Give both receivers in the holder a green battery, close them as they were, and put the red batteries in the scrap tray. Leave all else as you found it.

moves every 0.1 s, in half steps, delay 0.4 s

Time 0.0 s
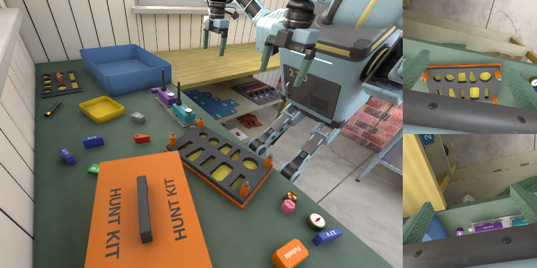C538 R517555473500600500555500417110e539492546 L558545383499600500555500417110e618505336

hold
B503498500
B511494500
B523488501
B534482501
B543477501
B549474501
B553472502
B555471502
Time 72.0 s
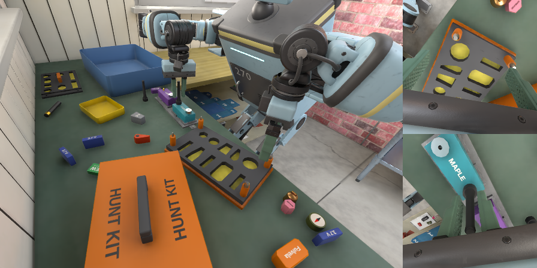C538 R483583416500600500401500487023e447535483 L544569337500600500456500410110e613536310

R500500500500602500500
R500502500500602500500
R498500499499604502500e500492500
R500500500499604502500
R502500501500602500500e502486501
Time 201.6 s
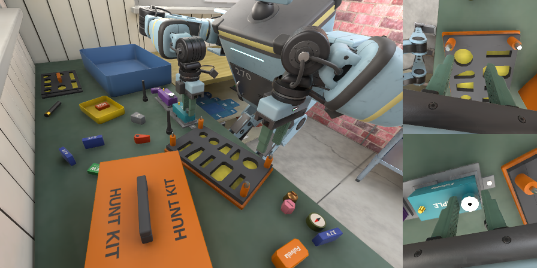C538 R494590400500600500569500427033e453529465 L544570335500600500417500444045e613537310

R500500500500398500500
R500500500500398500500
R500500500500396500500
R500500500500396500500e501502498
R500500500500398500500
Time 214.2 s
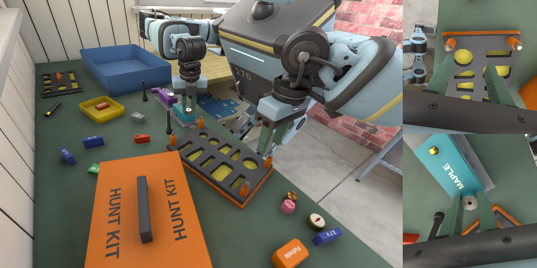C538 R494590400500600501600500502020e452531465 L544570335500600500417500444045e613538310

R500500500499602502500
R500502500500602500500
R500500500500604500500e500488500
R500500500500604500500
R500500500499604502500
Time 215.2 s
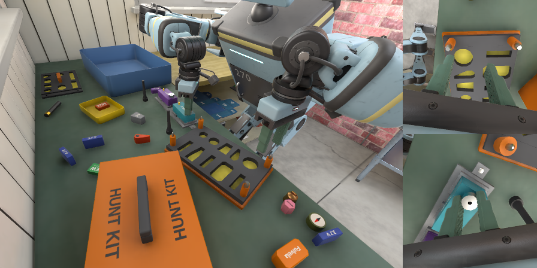C538 R494590400500600500462500407020e453527465 L544570335500600500417500444045e613538309

hold
R500500500500500500500
R500500500500500500513
hold
hold
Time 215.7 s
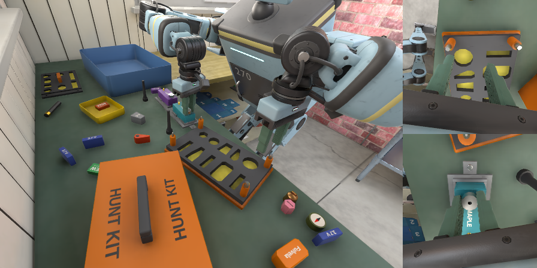C538 R494590400500600501432501427020e453525465 L544570335500600500417500444045e613538310

hold
R499500502500476500500
R499500502500434500500
R500502500500406500500
R501500498500398500500e497510501
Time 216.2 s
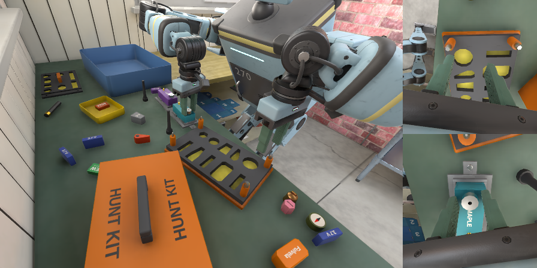C538 R494590400501600501432501427033e453525465 L544570335500600500417500444045e613538310

R500500500500398500500
R500500500500398500500e501502498
R500500500500396500500
R500500500500396500500
R500500500500396500500
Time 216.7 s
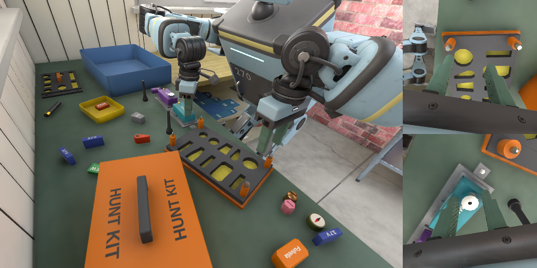C538 R494590400500600501507501400033e453528465 L544570335500600500417500444045e613538310

R498500499500396500500e501504498
R500500500502398501500
R500500500502398501500
R500500500500396500500
R500500500500396500500e501504498
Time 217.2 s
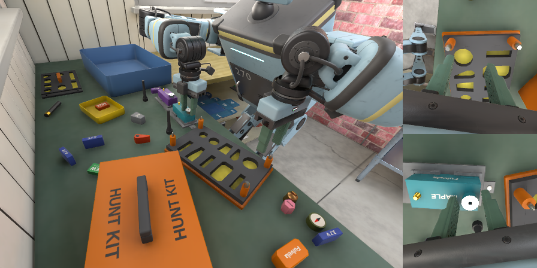C538 R494590400500600500587500451033e453530465 L544570335500600500417500444045e613537310

R500500500500398500500
R500500500500398500500
R500500500502396501500e501502498
R500500500502396501500
R500500500500396500500
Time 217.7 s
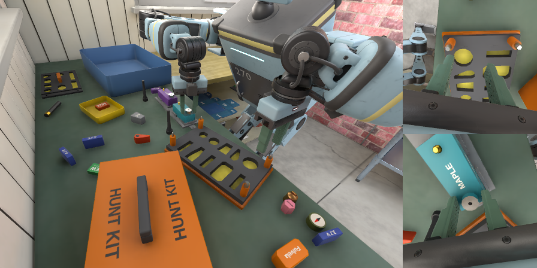C538 R494590400500600500589500545033e452532465 L544570335500600500417500444045e613537310

R500502500501396498500
R500500500500398500500e501498498
R500500500500398500500
R500498500500396500500
R500498500500396500500
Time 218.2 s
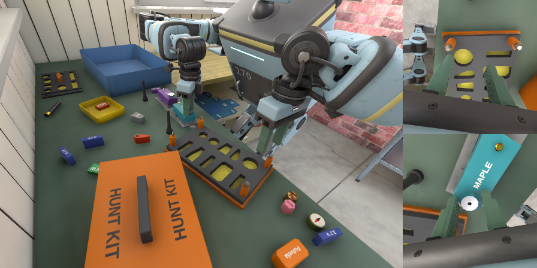C538 R494590400500600500511500599033e452534465 L544570335500600500417500444045e613537310

R500502500500396500500e500502500
R500502500500396500500
R500500500500398500500
R500500500500398500500
R500500500500396500500e501500498
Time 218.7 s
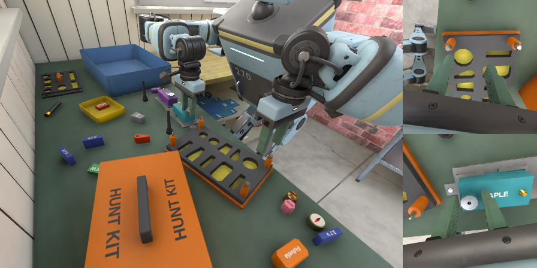C538 R494590400500600500423500564033e452535465 L544570335500600500417500444045e613537310

R500500500500396500500
R500498500500420500500
R500500500500462500500
hold
R500500500
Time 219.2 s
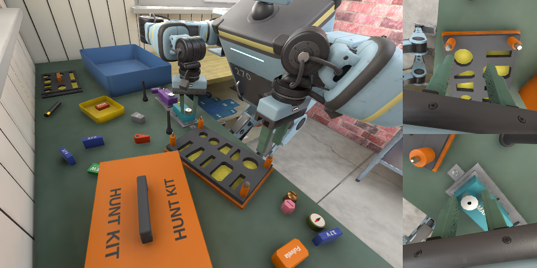C538 R494590400500600500404500471033e452536465 L544570335500600500417500444045e613538310

hold
R500500500500500500467
hold
hold
hold
R500500500500526500500
